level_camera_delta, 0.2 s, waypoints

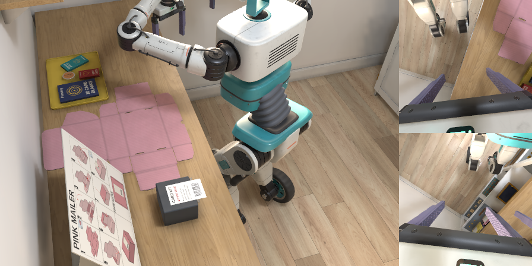R 114 988 1782, 0 100 0, -72 0 -70, 128. L -115 1062 1591, 0 100 0, -72 0 -70, 128. Base. Camera 1199, 1 72 70, 100 -1 0

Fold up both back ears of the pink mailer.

R500500500 L499500500 B500500543
